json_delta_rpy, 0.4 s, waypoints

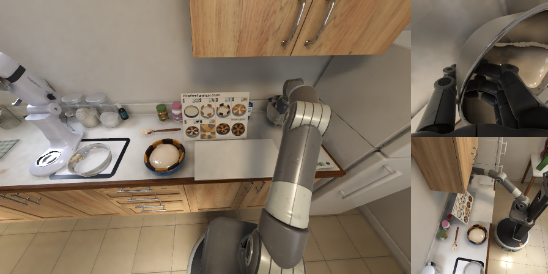R 859 -197 100, 39 -18 -90, 82 -38 43, 11, tips 0 -57 187, 30 -23 139, 0 -24 133, -30 -21 144. Base. Head 11 47. Camera 19 171 695, 67 13 -73, 18 -98 0

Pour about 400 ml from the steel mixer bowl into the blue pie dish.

{"arm": {"position": {"x": -0.4, "y": -0.5, "z": -4.5}, "rotation": {"roll": 0.7, "pitch": 1.2, "yaw": 0.2}, "grip": 0.00, "thumb": {"thumb_x": 0.0, "thumb_y": 20.4, "thumb_z": 1.4}, "index": {"index_x": 0.0, "index_y": -4.0, "index_z": -5.5}, "middle": {"middle_x": 0.0, "middle_y": -4.6, "middle_z": -8.1}, "ring": {"ring_x": 0.0, "ring_y": -3.4, "ring_z": -4.8}}, "head": {"pan": -0.1, "tilt": 0.0}}
